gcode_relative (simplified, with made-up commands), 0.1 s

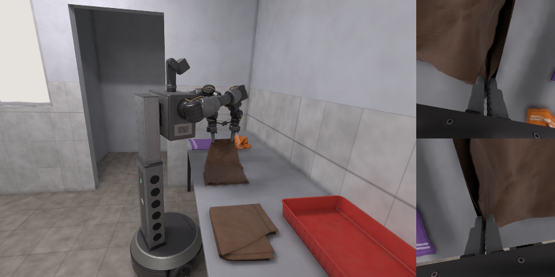R 382 -25 158, 8 -4 -100, -41 -91 0, 4. L 520 -87 165, -8 3 -100, 41 91 0, 6. Base. Camera -477 -1204 638, 54 79 -30, 83 -55 4

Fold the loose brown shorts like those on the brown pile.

T1 G91 G1 X0.6 Y0.8 Z14.3 A0.0 B-0.1 C0.5 S0.0
T2 G91 G1 X0.7 Y2.2 Z14.7 A0.0 B0.0 C0.5 S5.7
